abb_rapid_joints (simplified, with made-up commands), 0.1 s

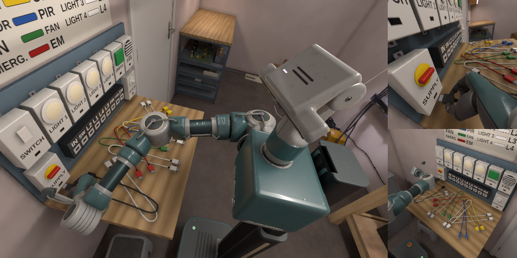R joints 81 -7 -104 65 -140 106 2, 645 73 64, 72 -4 -70, -4 -100 1, 8, tips 14 31 124, 16 64 125, 7 46 62, -10 43 55, -22 42 51. Torso joints 697. Base. Camera 253 312 738, 3 -71 -71, -97 -19 15
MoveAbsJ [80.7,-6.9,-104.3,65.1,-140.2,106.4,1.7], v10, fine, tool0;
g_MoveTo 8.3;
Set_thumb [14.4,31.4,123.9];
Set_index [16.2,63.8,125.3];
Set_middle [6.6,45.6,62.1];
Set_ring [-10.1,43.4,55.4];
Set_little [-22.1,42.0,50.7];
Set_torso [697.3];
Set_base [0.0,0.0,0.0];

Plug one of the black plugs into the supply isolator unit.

MoveAbsJ [80.7,-7.1,-104.1,64.5,-139.9,106.3,1.3], v30, fine, tool0;
g_MoveTo 0.0;
Set_thumb [16.5,47.8,118.8];
Set_index [18.2,48.1,120.1];
Set_middle [6.6,45.3,62.4];
Set_ring [-10.4,43.0,55.4];
Set_little [-21.4,41.3,51.3];
Set_base [0.0,-0.1,0.0];
